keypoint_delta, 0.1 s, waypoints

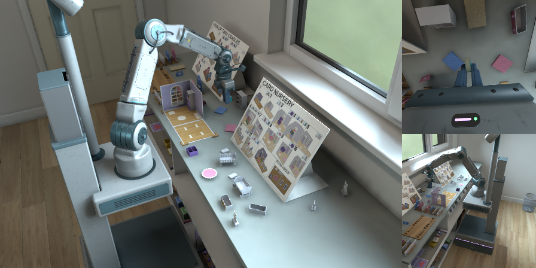R 70 903 1560, 6 100 3, 37 0 -93, 9. Base. Camera 1710, -3 57 82, 100 5 0

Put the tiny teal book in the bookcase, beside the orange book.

R451440509501501495497501503 B500500500
